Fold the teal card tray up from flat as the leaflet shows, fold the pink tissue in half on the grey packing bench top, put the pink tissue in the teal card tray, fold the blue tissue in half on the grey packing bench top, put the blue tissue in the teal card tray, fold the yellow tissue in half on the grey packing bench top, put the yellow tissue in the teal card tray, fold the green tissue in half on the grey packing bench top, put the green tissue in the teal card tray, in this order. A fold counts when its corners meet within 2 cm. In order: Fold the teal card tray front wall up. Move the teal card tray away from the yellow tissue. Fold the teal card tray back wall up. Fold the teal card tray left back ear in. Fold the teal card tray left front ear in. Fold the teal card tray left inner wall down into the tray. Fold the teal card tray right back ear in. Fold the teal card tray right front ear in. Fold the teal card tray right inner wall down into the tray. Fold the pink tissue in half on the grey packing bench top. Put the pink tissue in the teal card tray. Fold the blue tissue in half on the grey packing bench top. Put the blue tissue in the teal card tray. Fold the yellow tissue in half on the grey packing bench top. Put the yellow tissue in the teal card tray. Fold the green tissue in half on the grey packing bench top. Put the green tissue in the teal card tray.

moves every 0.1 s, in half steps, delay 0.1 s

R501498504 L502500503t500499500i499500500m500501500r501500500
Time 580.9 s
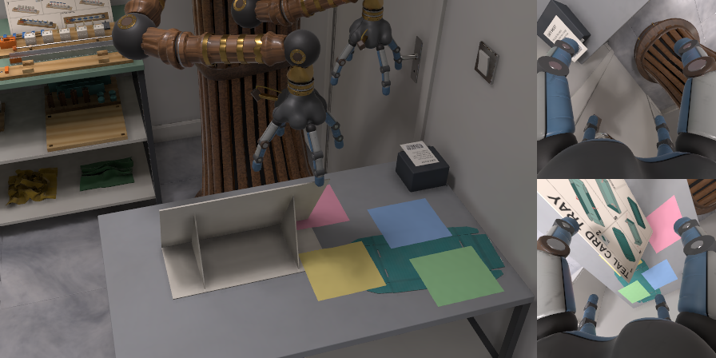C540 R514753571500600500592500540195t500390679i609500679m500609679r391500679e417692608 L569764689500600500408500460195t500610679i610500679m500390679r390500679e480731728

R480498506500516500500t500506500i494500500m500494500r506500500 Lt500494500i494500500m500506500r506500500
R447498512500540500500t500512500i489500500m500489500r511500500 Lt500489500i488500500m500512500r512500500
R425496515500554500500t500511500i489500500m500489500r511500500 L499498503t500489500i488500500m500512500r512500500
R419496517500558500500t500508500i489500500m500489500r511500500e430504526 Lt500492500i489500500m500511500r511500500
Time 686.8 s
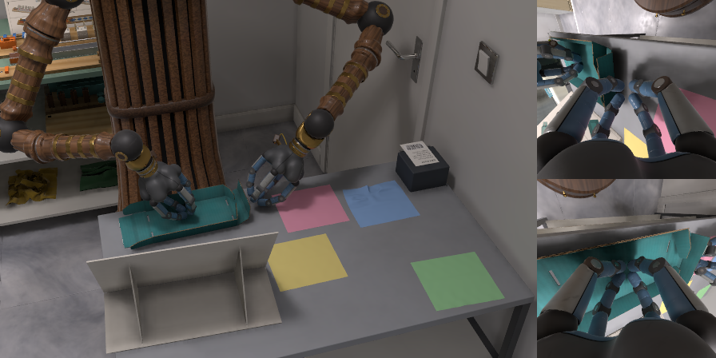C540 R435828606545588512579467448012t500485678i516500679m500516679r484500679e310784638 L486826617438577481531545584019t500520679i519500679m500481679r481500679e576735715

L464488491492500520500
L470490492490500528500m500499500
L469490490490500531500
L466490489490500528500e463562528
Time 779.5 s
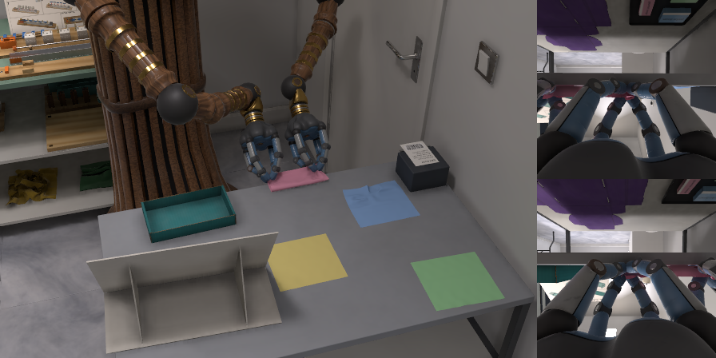C540 R495830646523552418578440484003t500489677i512498677m499512677r488501677e434748620 L531830657523553418558560555005t500513677i513501676m499489676r487499676e551748801

R491434484522500507500 L491436484523500506500t500496498e583410416
R483436482512500504500 L482434481512498504500e552440438
R473442478507500503500e475460457 L470440477508498502500e534468443
R462450470506500501500e471454454 L459450472506500501500e526486436
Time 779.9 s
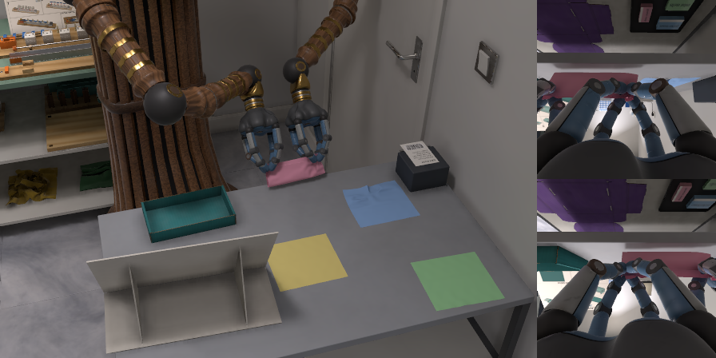C540 R495819643521567428581447474003t500489677i512498677m499512677r488501677e428740608 L531819654520567428555553565005t500513677i513501676m499489676r487499676e567731785

R452462465506500501500e460462452 L453460467506500501500t500496498e519502429
R450468462505500504500e449470455 L450466462506500501500e514512422
R447472461505500504500e443476456 L447472461506498501500
R444478461506500501500e439474457 L442478462506498501500
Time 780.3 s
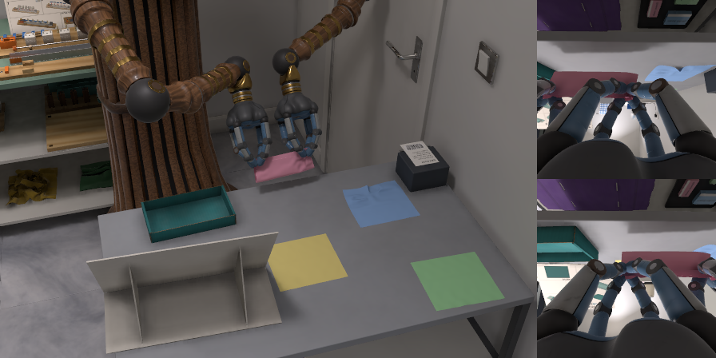C540 R485808636520571432582450472003t500489677i512498677m498512677r488501677e419731598 L521808647519571432554550568004t500513677i513501676m499489676r487499676e572730770

R444482461506500501500 L441482463506500501500
R442484462505500504500 L442484462506500501500
R442486462505500504500e432474464 L442486462506498501500
R441490460506500501500e429470467 L442490462506498501500
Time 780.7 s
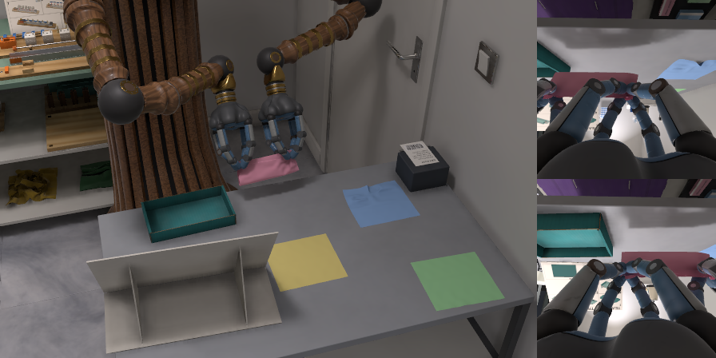C540 R473804627520574436583452471003t500489677i512498677m498512677r488501677e404726588 L509804638519574435553548570004t500513677i513502676m499489676r487499676e572736752

R441492460506500501500e425470469 L441492463506498501500
R441494460507500503500e423470473 L440492461506500501500
R441494460507500503500e417470475 L441494463506500501500
R441496460507500503500e418468479 L442496462506498501500
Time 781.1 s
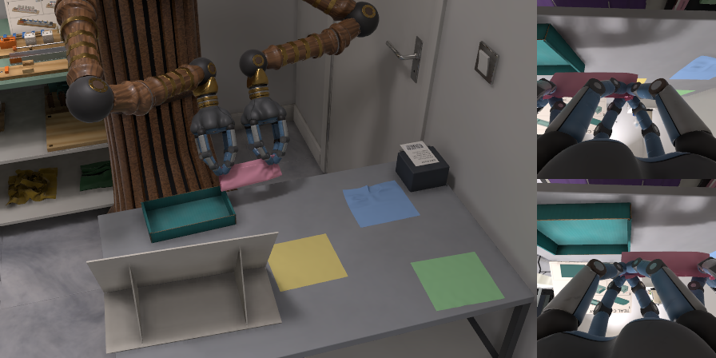C540 R460802619519577439584455469003t500489677i512498677m498512677r488501677e388719582 L496802630518577439552545573004t500513677i513502676m499489676r487499676e567744733

R442498462507500503500e417466482 L441498463506498501500e466522414
R442500462e417464485 L441498463506500501500
R441500460506500501500e416464490 L441500463507500503500e463508418
R442502462507498503500e412462492 L442502462506498501500e465502417
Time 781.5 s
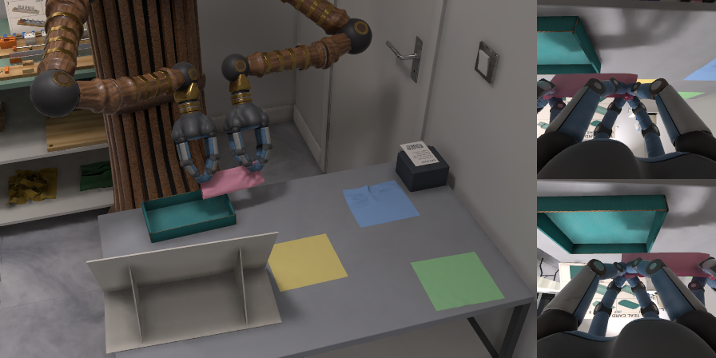C540 R449802611518580443584457467003t500489677i512499677m498512677r488501677e370712578 L485802623518580442551543575004t500513677i513502676m499489676r487499676e560748715

R442504462507498503500e414462498 L442504462506500501500e460506423
R442504462507500503500e415462503 L441504463506500501500e456512433
R442506462507500503500e417462506 L442506465505500504500e454514440
R442508462506500501500e419462509 L445508465504500502500e452512444
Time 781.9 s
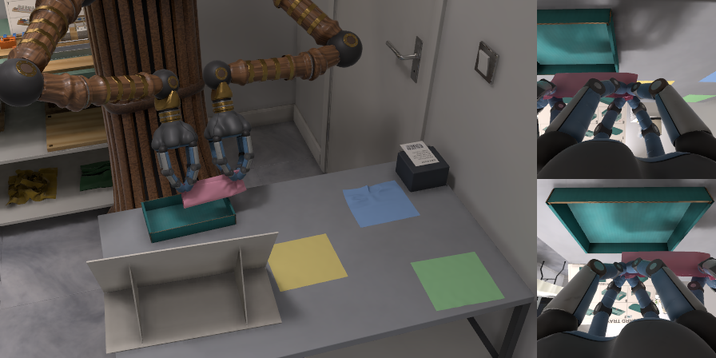C540 R435804601517583447585461466003t500489677i511499677m498512677r488501677e351704577 L471803613517583447550539578004t500513677i513502676m499489676r487499676e550750698

R445512462506500501500e424464513 L445512465504500502500e451512446
R450512466506498501500e433466515 L449512467504500502500e453510452
R469506480e458476509 L469506480
R489500495501500502500e487490502 L492500496500500500500
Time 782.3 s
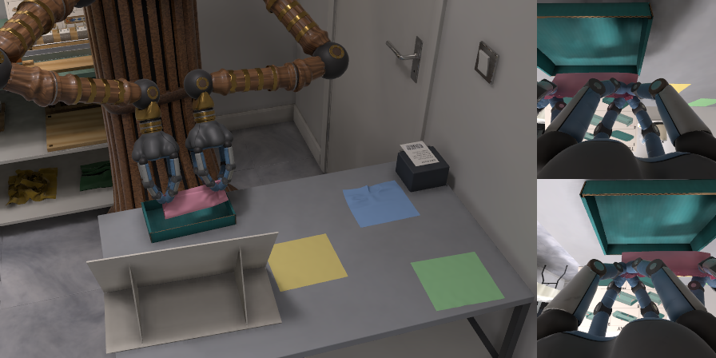C540 R424806594517585450586462465003t500489677i511499677m498512677r488501677e335696580 L460806606516585450549537579004t500513677i513502676m499489676r487499676e540753686

hold
hold
hold
hold
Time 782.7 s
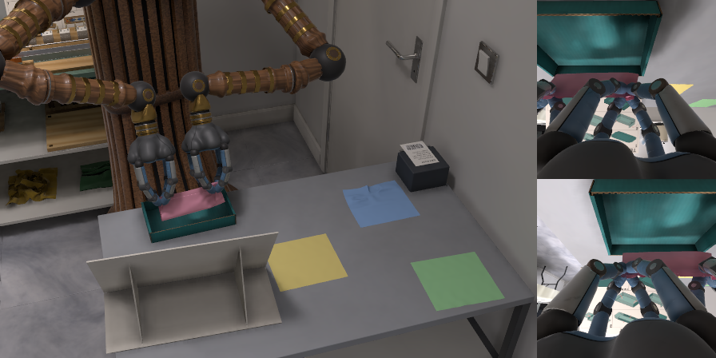C540 R422807592516586451586463465003t500489677i511499677m498512677r488501677e333695580 L457806604517586451548536580004t500513677i513502676m499489676r487499676e539753685

hold
R502498503
hold
hold
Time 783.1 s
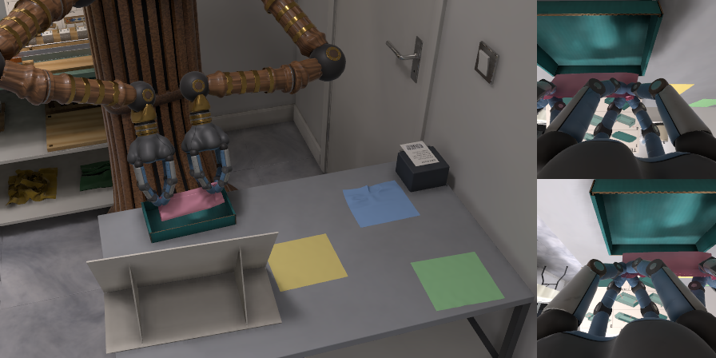C540 R422807592516586451586463465003t500489677i511499677m498512677r488501677e333695580 L457806604516586451549536580004t500513677i513502676m499489676r487499676e539753685

hold
hold
hold
hold
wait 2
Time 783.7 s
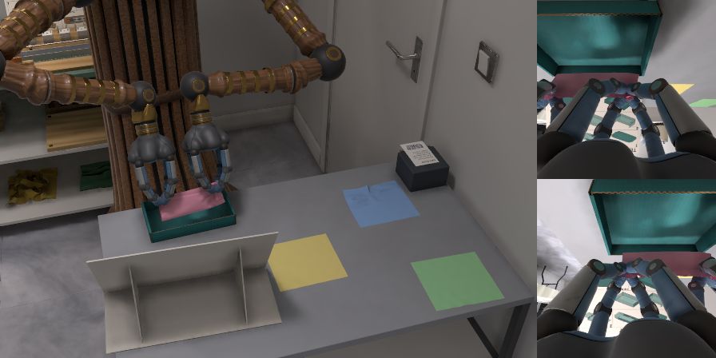C540 R422807592516586451586463465003t500489677i511499677m498512677r488501677e333695580 L457806604516586451549536580004t500513677i513502676m499489676r487499676e539753685

hold
hold
hold
hold
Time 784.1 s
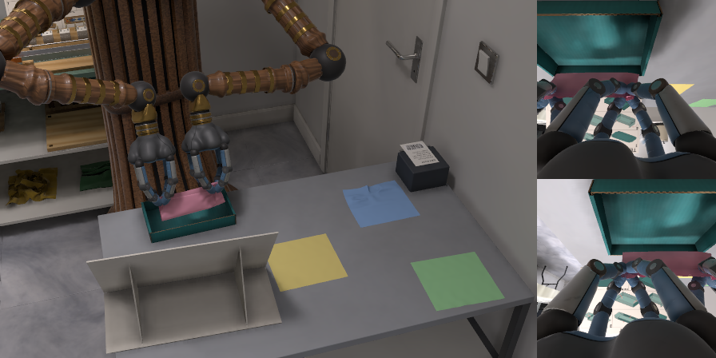C540 R422807592516586451586463465003t500489677i511499677m498512677r488501677e333695580 L457806604516586451549536580004t500513677i513502676m499489676r487499676e539753685

hold
hold
hold
hold
hold
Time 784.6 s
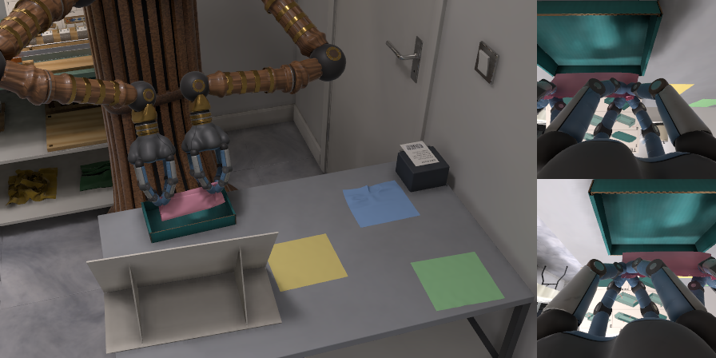C540 R422807592516586451586463465003t500489677i511499677m498512677r488501677e333695580 L457806604516586451549536580004t500513677i513502676m499489676r487499676e539753685

R499502503 L501502504
R498518504 L499518506
R496538505500498500500 L496538505500498500500
R498550504 L496550505
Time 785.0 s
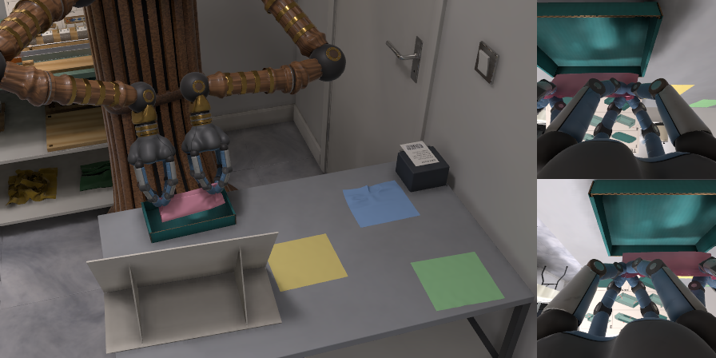C540 R422808592516586451586463465003t500489677i511499677m498512677r488501677e333697580 L457808604516586451548536580004t500513677i513502676m499489676r487499676e538754686

R498552504e508540502 L496552505
R500546507e513536501 L500546507
R500538510 L500538510
R496528512 L499530513
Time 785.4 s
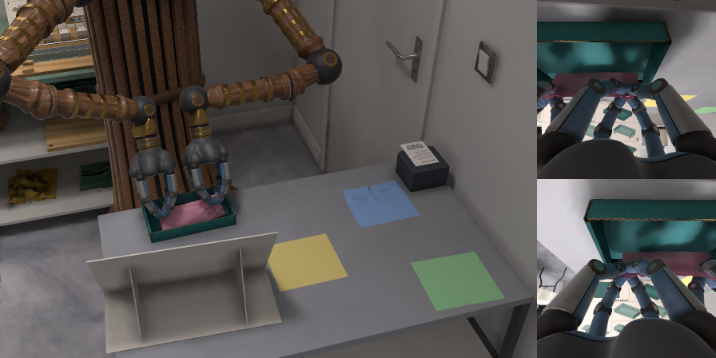C540 R421818592516586451586464465003t500489677i511499677m498512677r488501677e334706581 L457818605517586451548536580004t500513677i513502676m499489676r487499676e536758688

R496518512 L496520512
R497512509 L497512509
R498508508 L498506508
L501502504
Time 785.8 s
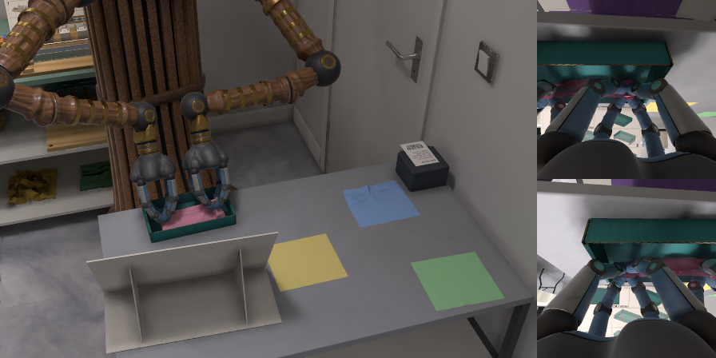C540 R421825595517586451586463465003t500489677i511499677m498512677r488501677e334711581 L456824607517586451548536580004t500513677i513502676m499489676r487499676e536761690

Le503494498
hold
hold
hold
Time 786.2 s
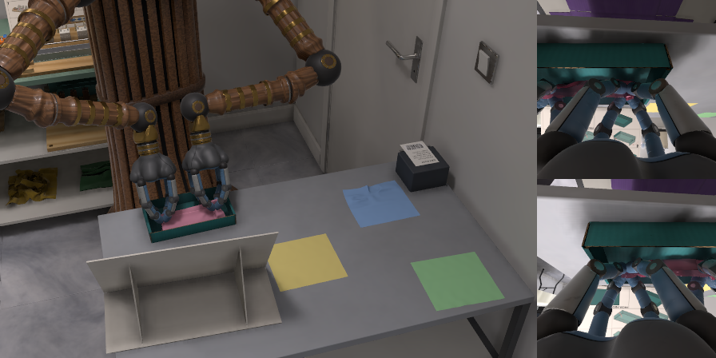C540 R421825595517586451586463465003t500489677i511499677m498512677r488501677e334711581 L456825607517586451548536580004t500513677i513502676m499489676r487499676e536760690

R502498499503500501500 L501498502504500502500
R502496496508500502500t500501498i495501496m502495496r504499497 L502496499508500504500t500500499i498498498m501503498r503501498
R502496496516500506500t500488501i510501500m502509500r491499500 L502496496516500506500t500511501i510498501m501489501r490501501
R502496499523500509500t500474504i522501502m502522502r478499502e510450490 L502496496522500507500t500522502i522498502m501477502r479501502
